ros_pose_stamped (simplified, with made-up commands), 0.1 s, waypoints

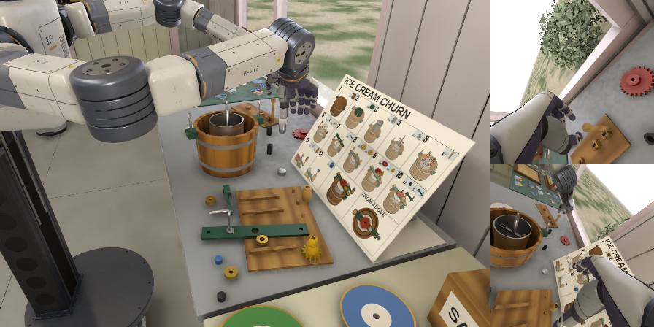R 665 -202 1012, 0 0 -100, 54 84 0, 96, tips 15 -12 123, 21 106 124, 4 106 125, -13 107 122, -28 104 102. L 752 261 912, -6 39 -92, -95 -30 -7, 13, tips 15 -27 124, 15 -66 126, 7 -44 74, -10 -40 66, -21 -39 59. Base. Camera 431 -895 1341, 15 83 -53, 98 -18 0
right_pose: {position: {x: 0.6646, y: -0.2024, z: 1.0123}, orientation: {x: 0.281, y: 0.960, z: 0.000, w: 0.001}}
right_gripper: {position: 0.0960}
right_thumb: {thumb_x: 0.0150, thumb_y: -0.0121, thumb_z: 0.1231}
right_index: {index_x: 0.0211, index_y: 0.1057, index_z: 0.1242}
right_middle: {middle_x: 0.0040, middle_y: 0.1064, middle_z: 0.1253}
right_ring: {ring_x: -0.0125, ring_y: 0.1067, ring_z: 0.1216}
right_little: {little_x: -0.0281, little_y: 0.1044, little_z: 0.1022}
left_pose: {position: {x: 0.7521, y: 0.2614, z: 0.9120}, orientation: {x: -0.794, y: 0.573, z: 0.142, w: 0.145}}
left_gripper: {position: 0.0133}
left_thumb: {thumb_x: 0.0152, thumb_y: -0.0267, thumb_z: 0.1243}
left_index: {index_x: 0.0153, index_y: -0.0665, index_z: 0.1257}
left_middle: {middle_x: 0.0066, middle_y: -0.0436, middle_z: 0.0742}
left_ring: {ring_x: -0.0098, ring_y: -0.0401, ring_z: 0.0658}
left_little: {little_x: -0.0214, little_y: -0.0388, little_z: 0.0592}
base: {forward: 0.0000, left: 0.0000, turn_left: 0.000}

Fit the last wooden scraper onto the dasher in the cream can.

right_pose: {position: {x: 0.6654, y: -0.2025, z: 1.0123}, orientation: {x: 0.281, y: 0.960, z: 0.000, w: 0.001}}
right_thumb: {thumb_x: 0.0149, thumb_y: -0.0120, thumb_z: 0.1231}
right_index: {index_x: 0.0211, index_y: 0.1056, index_z: 0.1243}
right_ring: {ring_x: -0.0126, ring_y: 0.1067, ring_z: 0.1216}
left_pose: {position: {x: 0.7513, y: 0.2626, z: 0.8957}, orientation: {x: -0.793, y: 0.574, z: 0.142, w: 0.145}}
left_gripper: {position: 0.0135}
left_thumb: {thumb_x: 0.0151, thumb_y: -0.0269, thumb_z: 0.1243}
left_index: {index_x: 0.0152, index_y: -0.0662, index_z: 0.1257}
left_middle: {middle_x: 0.0066, middle_y: -0.0431, middle_z: 0.0736}
left_ring: {ring_x: -0.0098, ring_y: -0.0393, ring_z: 0.0656}
left_little: {little_x: -0.0211, little_y: -0.0388, little_z: 0.0593}
base: {forward: -0.0003, left: 0.0002, turn_left: -0.001}
